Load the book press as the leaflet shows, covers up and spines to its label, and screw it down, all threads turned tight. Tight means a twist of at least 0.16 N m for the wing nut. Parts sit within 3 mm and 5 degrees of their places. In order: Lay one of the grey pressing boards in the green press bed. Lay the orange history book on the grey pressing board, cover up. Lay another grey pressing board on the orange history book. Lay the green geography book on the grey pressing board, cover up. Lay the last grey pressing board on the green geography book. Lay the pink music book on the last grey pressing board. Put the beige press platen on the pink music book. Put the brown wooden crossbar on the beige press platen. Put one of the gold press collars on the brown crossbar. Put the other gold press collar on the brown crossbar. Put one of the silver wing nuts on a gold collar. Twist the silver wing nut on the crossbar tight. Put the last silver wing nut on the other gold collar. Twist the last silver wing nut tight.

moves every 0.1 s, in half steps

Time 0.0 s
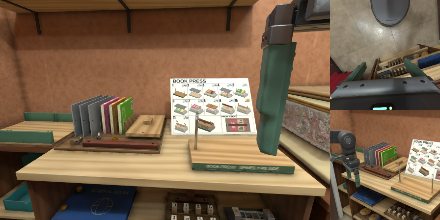C514 R533514274500600500406500535110e478425206

R499498498
B502502499
R499500498 B506506498
B512513496
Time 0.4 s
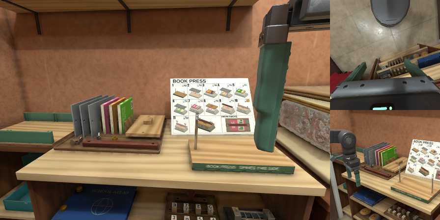C514 R532514276500600500407500536110e478425207

B518520494
B525526492
B530531490
B534535489
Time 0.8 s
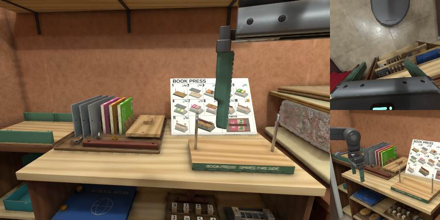C514 R528514289500600500408500538110e472425220

B538539487
B542543486
B545547485
B547549485
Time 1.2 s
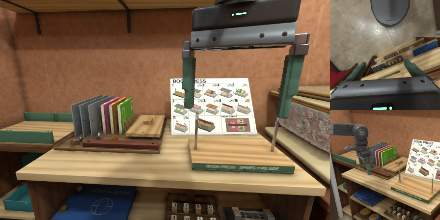C514 R521514311500600500409500542110e463425243

B548549484
B548549484
B547549484
B546548485
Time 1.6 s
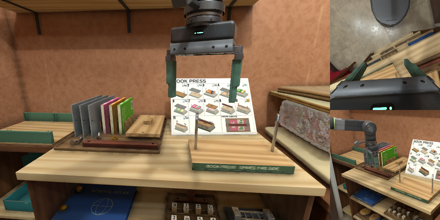C514 R516514335500600500411500546110e454425270

B544546485
B541543486
B538539488
B533534489
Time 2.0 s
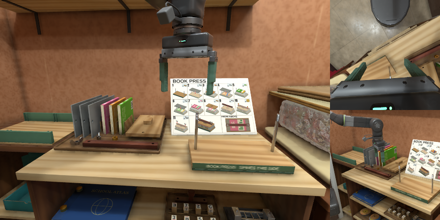C514 R511514356500600500413500550110e448425295

B528529490
B523524492
B517518495
B511512497
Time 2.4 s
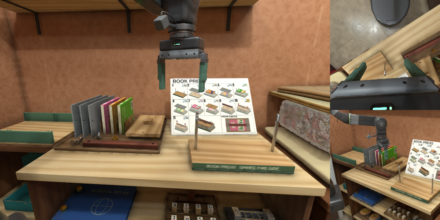C514 R510514367500600500414500552110e444425308

B505506498
hold
hold
hold
